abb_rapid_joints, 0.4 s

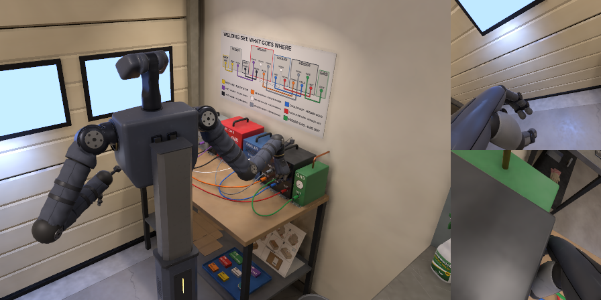R joints -19 31 69 78 16 -101 114, 104 -727 940, 42 -7 -90, -91 -4 -42, 9, tips 13 34 124, 24 58 126, 7 59 125, -10 43 56, -22 42 51. L joints -26 40 -37 143 -29 -83 85, 290 200 987, 16 -11 -98, -87 -49 -9, 23, tips 15 -28 124, 23 -66 125, 6 -66 125, -10 -40 66, -21 -39 59. Torso joints 885. Base. Camera -1167 476 1938, 75 -50 -44, -54 -84 3
T_ROB_R: MoveAbsJ [-18.7,31.3,68.7,78.1,16.0,-100.5,113.9], vmax, fine, tool0;
T_ROB_R: g_MoveTo 9.1;
T_ROB_R: Set_thumb [13.1,34.3,124.1];
T_ROB_R: Set_index [24.1,57.5,126.1];
T_ROB_R: Set_middle [7.0,59.3,124.9];
T_ROB_R: Set_ring [-10.2,43.0,56.1];
T_ROB_R: Set_little [-21.6,41.8,50.5];
T_ROB_L: MoveAbsJ [-25.8,39.6,-36.9,143.2,-28.9,-83.1,84.8], vmax, fine, tool0;
T_ROB_L: g_MoveTo 23.2;
T_ROB_L: Set_thumb [14.8,-27.9,124.0];
T_ROB_L: Set_index [23.4,-66.2,125.1];
T_ROB_L: Set_middle [6.0,-66.0,124.8];
T_ROB_L: Set_ring [-10.2,-40.4,65.8];
T_ROB_L: Set_little [-21.2,-39.1,59.5];
Set_torso [884.5];
Set_base [0.0,0.0,0.0];

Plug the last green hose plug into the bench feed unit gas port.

T_ROB_R: MoveAbsJ [-18.7,31.1,68.7,78.4,16.0,-100.7,113.8], vmax, fine, tool0;
T_ROB_R: g_MoveTo 13.4;
T_ROB_R: Set_thumb [13.0,31.8,124.3];
T_ROB_R: Set_index [22.6,60.4,126.1];
T_ROB_R: Set_middle [6.4,62.2,124.9];
T_ROB_R: Set_ring [-10.3,43.2,56.0];
T_ROB_R: Set_little [-21.2,41.9,50.4];
T_ROB_L: g_MoveTo 23.8;
T_ROB_L: Set_thumb [15.0,-28.0,124.1];
T_ROB_L: Set_index [23.4,-66.3,125.1];
T_ROB_L: Set_middle [6.0,-66.1,124.8];
T_ROB_L: Set_ring [-10.2,-40.3,65.6];
T_ROB_L: Set_little [-21.5,-39.2,58.9];
